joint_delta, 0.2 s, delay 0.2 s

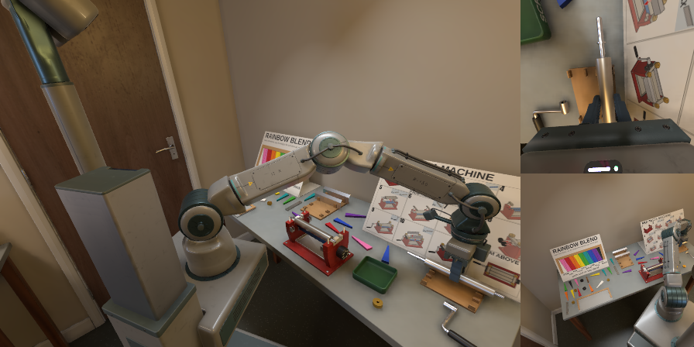R joints 55 68 -41 58 41 66 28, 264 -642 816, 0 0 -100, 87 -50 -1, 24. Torso joints 492. Base. Camera -367 -414 1371, 82 42 -38, 40 -91 -13

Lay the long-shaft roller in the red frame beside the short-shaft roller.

R426423464591444540523476
